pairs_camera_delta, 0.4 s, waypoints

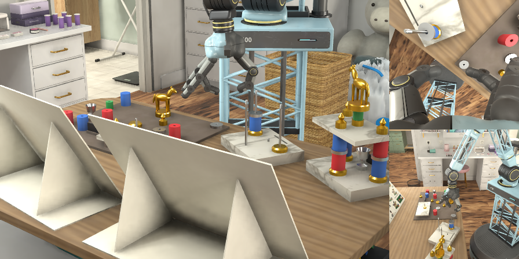R 97 -109 1862, 9 95 30, -100 8 5, 50, tips 0 -38 159, 30 123 159, 0 35 162, -30 124 157. Camera 659, -2 -94 -34

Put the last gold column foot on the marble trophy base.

position x=-113 y=-28 z=+34 rotation rx=+1.8 ry=+23.4 rz=+9.9 thumb thumb_x=+0 thumb_y=+0 thumb_z=+0 index index_x=+0 index_y=+2 index_z=-2 middle middle_x=+0 middle_y=+0 middle_z=+0 ring ring_x=+0 ring_y=-1 ring_z=+1
